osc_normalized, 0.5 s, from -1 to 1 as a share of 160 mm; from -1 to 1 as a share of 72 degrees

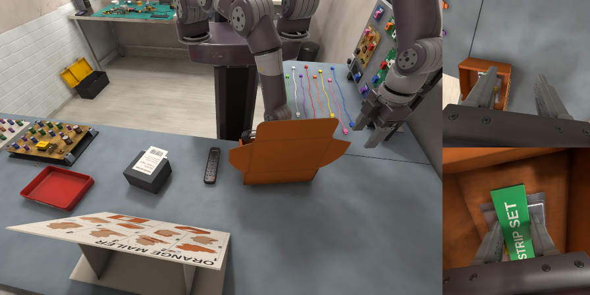R 443 62 34, 1 0 -100, -100 -3 -1, 41. L 519 296 239, -1 0 -100, 100 2 -1, 58. Base. Camera 913 -120 659, -66 2 -75, 4 100 -2

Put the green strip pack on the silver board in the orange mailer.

[0.000, 0.000, 0.000, 0.000, 0.000, 0.000, -0.32, 0.000, 0.000, 0.000, 0.000, 0.000, 0.000, -0.24, 0.000, 0.000, 0.000]
